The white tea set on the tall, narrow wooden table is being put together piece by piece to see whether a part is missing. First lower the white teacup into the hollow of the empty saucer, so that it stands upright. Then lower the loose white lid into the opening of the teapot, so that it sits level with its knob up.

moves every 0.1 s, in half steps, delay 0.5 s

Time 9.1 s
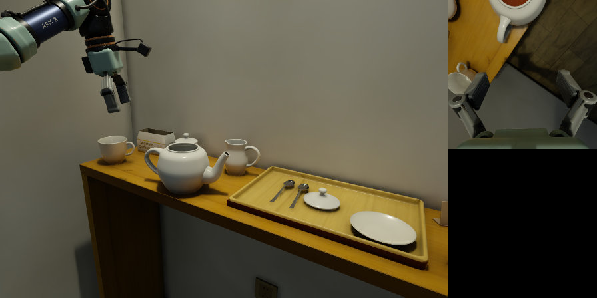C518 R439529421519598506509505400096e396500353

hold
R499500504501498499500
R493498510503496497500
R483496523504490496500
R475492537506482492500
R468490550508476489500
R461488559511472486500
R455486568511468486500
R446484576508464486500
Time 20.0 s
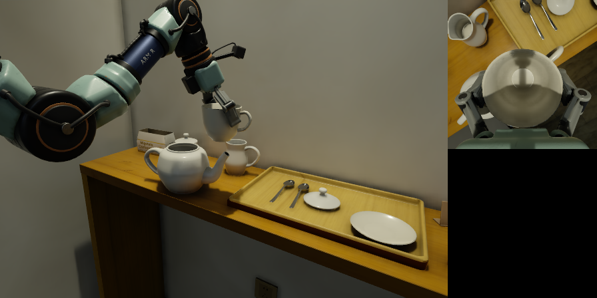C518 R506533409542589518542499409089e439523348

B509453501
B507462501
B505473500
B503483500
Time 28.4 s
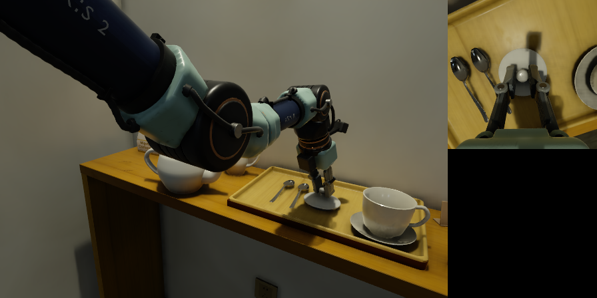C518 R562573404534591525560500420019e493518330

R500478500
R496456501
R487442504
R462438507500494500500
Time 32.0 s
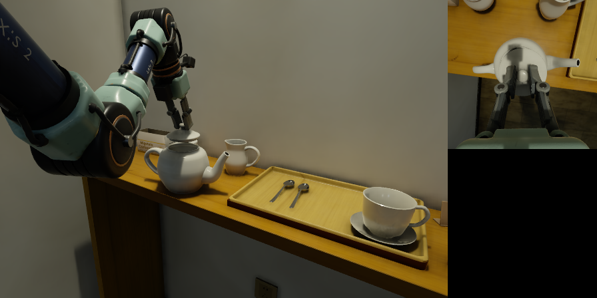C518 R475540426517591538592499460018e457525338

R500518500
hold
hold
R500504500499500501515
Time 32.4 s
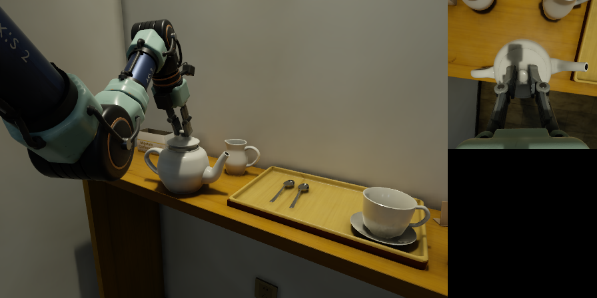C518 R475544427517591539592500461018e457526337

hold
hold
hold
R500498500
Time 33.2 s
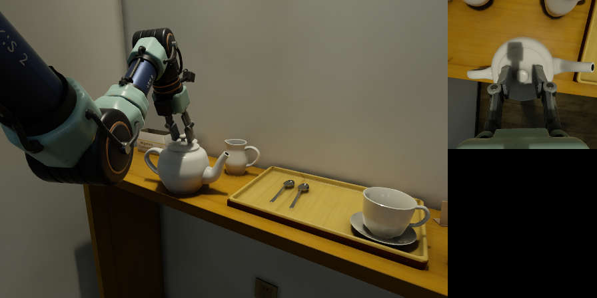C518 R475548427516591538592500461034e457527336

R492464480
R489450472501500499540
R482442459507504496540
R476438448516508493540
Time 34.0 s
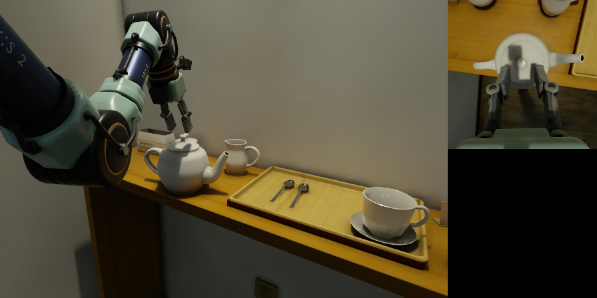C518 R473540424517590539592500461036e456527336

R496490490
hold
R500500500
hold
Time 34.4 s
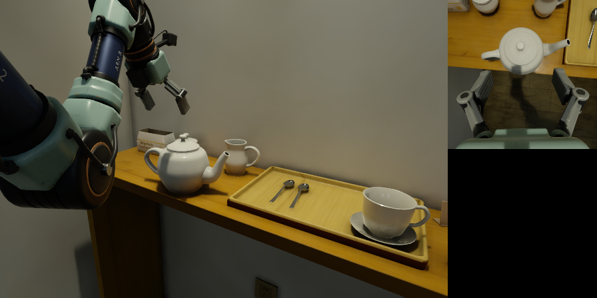C518 R468528412523585548590500456086e452532330

hold
hold
hold
hold
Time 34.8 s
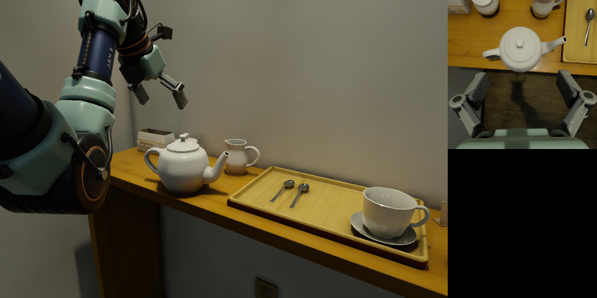C518 R467525409525583550589501454096e451533329

hold
hold
hold
hold
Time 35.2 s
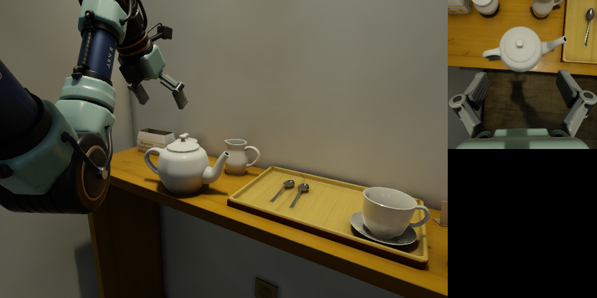C518 R467525409525583550589500454096e451533329

hold
hold
hold
hold
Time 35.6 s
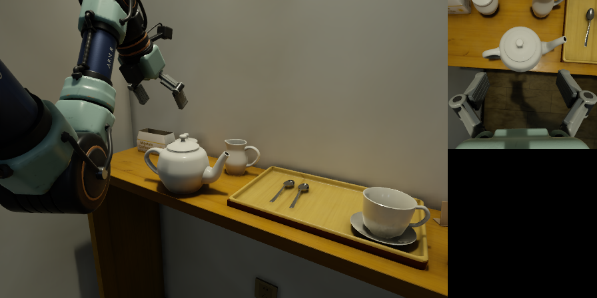C518 R467525409525583550589500454096e451533329

hold
hold
hold
hold
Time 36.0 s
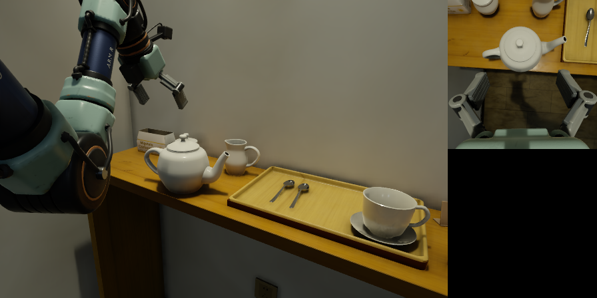C518 R467525409525583550589500454096e451533329

done
